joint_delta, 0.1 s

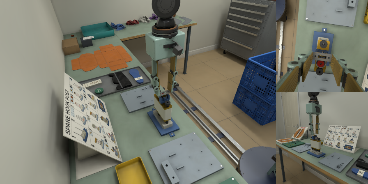R joints 26 35 101 0 44 -116, 721 -331 212, 0 0 -100, 100 1 0, 51. Torso joints 152. Base. Camera 998 182 647, -23 -76 -61, -93 35 -8

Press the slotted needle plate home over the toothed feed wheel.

R499503503499494501490 B500500500
